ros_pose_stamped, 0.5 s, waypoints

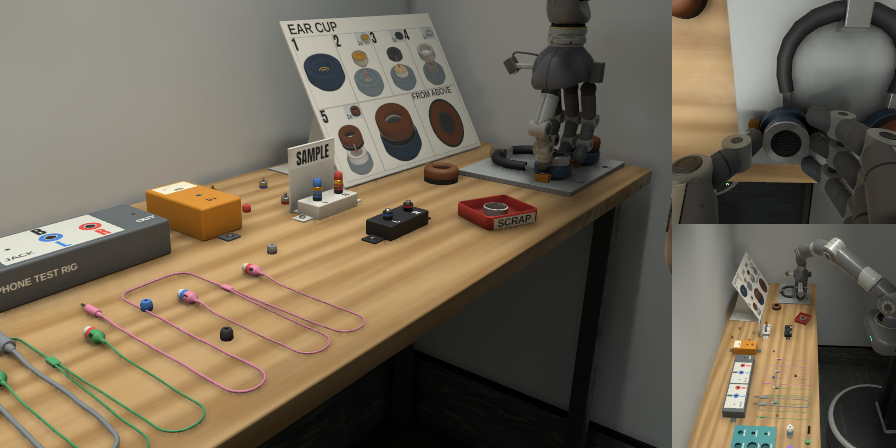R 456 -576 56, 0 0 -100, -12 -99 0, 47, tips 0 -34 176, 30 31 178, 0 36 179, -30 31 178. Camera 108 540 326, 55 -76 -34, -81 -59 0
pose: {position: {x: 0.4563, y: -0.5761, z: 0.0560}, orientation: {x: 0.998, y: -0.058, z: -0.001, w: 0.001}}
gripper: {position: 0.0469}
thumb: {thumb_x: 0.0000, thumb_y: -0.0341, thumb_z: 0.1764}
index: {index_x: 0.0303, index_y: 0.0314, index_z: 0.1778}
middle: {middle_x: 0.0000, middle_y: 0.0361, middle_z: 0.1786}
ring: {ring_x: -0.0303, ring_y: 0.0315, ring_z: 0.1779}

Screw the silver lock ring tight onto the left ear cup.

pose: {position: {x: 0.4581, y: -0.5779, z: 0.0560}, orientation: {x: 0.831, y: -0.556, z: -0.001, w: 0.000}}
gripper: {position: 0.0320}
thumb: {thumb_x: 0.0000, thumb_y: -0.0312, thumb_z: 0.1761}
index: {index_x: 0.0303, index_y: 0.0312, index_z: 0.1777}
middle: {middle_x: 0.0000, middle_y: 0.0313, middle_z: 0.1777}
ring: {ring_x: -0.0303, ring_y: 0.0317, ring_z: 0.1778}
